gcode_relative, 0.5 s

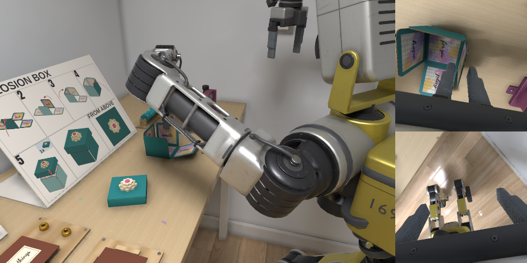R 359 -187 292, 0 0 -100, 0 -100 0, 110. L 542 115 78, -2 3 -100, 58 -82 -4, 21. Base. Camera -167 557 462, 70 -55 -45, -62 -78 0

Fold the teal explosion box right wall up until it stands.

T2 G91 G1 X-0.5 Y0.0 Z9.5 A0.1 B0.0 C-0.7 S21.4
